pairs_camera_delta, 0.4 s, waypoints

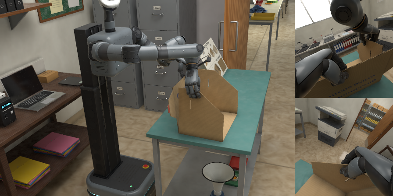R 263 -15 1642, 30 91 30, -41 41 -81, 0, tips 16 41 123, 24 54 124, 6 54 124, -13 53 121. L 225 -115 1830, 2 100 5, -88 -1 48, 0, tips 17 -33 121, 23 -46 123, 6 -47 123, -13 -49 122. Base. Camera 937, -7 -91 -41

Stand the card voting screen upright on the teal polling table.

R: position x=+1 y=+10 z=+3 rotation rx=+0.4 ry=-0.1 rz=+0.4 thumb thumb_x=+6 thumb_y=+35 thumb_z=-19 index index_x=-1 index_y=-19 index_z=-8 middle middle_x=+0 middle_y=-9 middle_z=-4 ring ring_x=+0 ring_y=-6 ring_z=-3 | L: position x=+8 y=+5 z=-3 rotation rx=+0.2 ry=+0.0 rz=+0.1 thumb thumb_x=+4 thumb_y=-30 thumb_z=-13 index index_x=-2 index_y=+19 index_z=-10 middle middle_x=+0 middle_y=+10 middle_z=-4 ring ring_x=+0 ring_y=+0 ring_z=+0
